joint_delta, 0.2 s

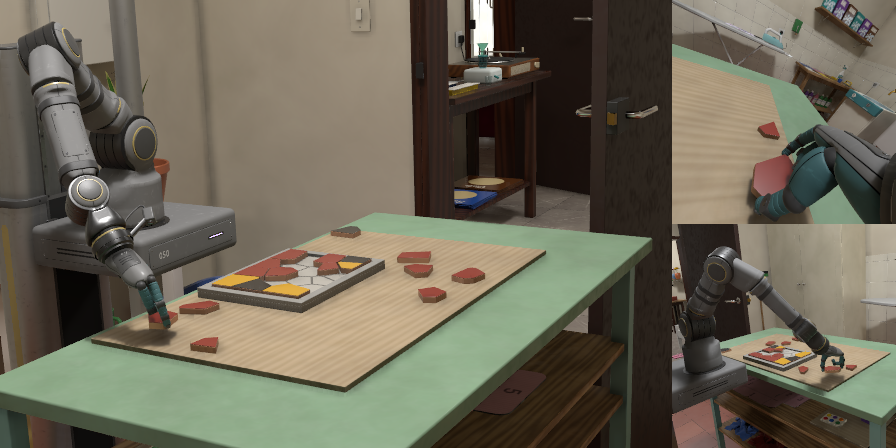R joints 90 40 38 112 56 11 -75, 401 -317 44, 22 27 -94, 81 -59 2, 39, tips 13 4 105, 13 73 105, 6 37 60. Torso joints 525. Base. Camera 1467 -1497 552, -52 82 -23, 85 52 -4

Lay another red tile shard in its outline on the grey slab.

R444439462485389687508485t501513500i501487500m500500497 B500500500
